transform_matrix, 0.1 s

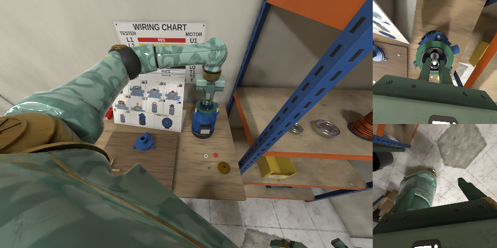R 258 -288 -13, 0 -1 -100, -12 -99 1, 110. L 542 234 217, 0 0 -100, 53 -85 0, 20. Base. Head 36 50. Camera 120 45 593, 52 38 -77, 59 -81 0
right matrix: 0.993 -0.119 -0.002 0.258 -0.119 -0.993 -0.008 -0.288 -0.001 0.008 -1.000 -0.013; gripper: 0.110
left matrix: 0.850 0.527 -0.004 0.542 0.527 -0.850 -0.002 0.234 -0.004 0.000 -1.000 0.217; gripper: 0.020
base: 0.000 0.000 0.000
head: 0.630 0.873

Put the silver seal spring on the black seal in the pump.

left matrix: 0.850 0.527 -0.004 0.542 0.527 -0.850 -0.002 0.234 -0.004 0.000 -1.000 0.214; gripper: 0.000
